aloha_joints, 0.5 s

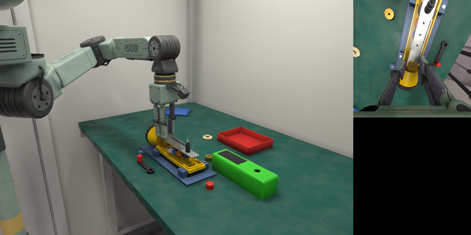R joints -28 104 78 125 72 92 -6, 529 -227 88, 0 0 -100, -100 5 0, 30. Torso joints 601. Base. Camera -29 -739 376, 73 61 -31, 64 -77 -2
[-0.489, 1.811, 1.361, 2.180, 1.257, 1.604, -0.098, 0.25, 0.601, 0.000, 0.000, 0.000]

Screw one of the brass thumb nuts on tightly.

[-0.513, 1.899, 1.407, 2.173, 1.211, 1.514, -0.741, 0.19, 0.601, 0.000, 0.000, 0.000]
